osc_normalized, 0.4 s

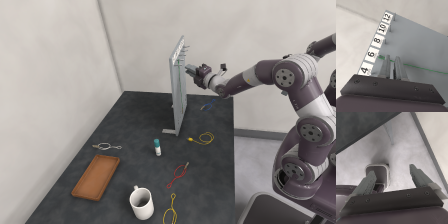R 242 -312 188, 32 5 -95, 14 -99 -1, 94. L 603 48 363, 97 -22 6, 2 -17 -99, 14. Base. Camera 89 765 789, 55 -58 -60, -77 -64 -9

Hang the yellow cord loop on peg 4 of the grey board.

[-0.006, -0.001, 0.001, 0.000, 0.000, 0.000, -1.00, -0.250, 0.203, -0.190, 0.111, 0.270, 0.190, 0.23, 0.000, 0.000, 0.000]
